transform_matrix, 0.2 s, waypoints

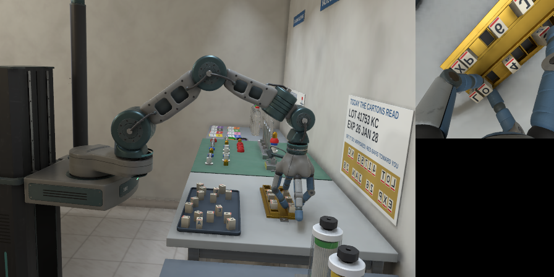R 684 20 37, 0 3 -100, 100 10 0, 17, tips 0 -18 157, 117 0 144, 0 18 158, -117 0 144. Base. Camera 570 -1082 437, -13 97 -19, 99 14 5
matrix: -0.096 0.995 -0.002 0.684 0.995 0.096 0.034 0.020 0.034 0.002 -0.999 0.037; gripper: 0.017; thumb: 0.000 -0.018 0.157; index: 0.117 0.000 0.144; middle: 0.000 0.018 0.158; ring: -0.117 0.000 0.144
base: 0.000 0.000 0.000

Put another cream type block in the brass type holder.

matrix: -0.096 0.995 -0.002 0.684 0.995 0.096 0.034 0.020 0.034 0.002 -0.999 0.038; gripper: 0.019; thumb: 0.000 -0.020 0.157; middle: 0.000 0.020 0.158
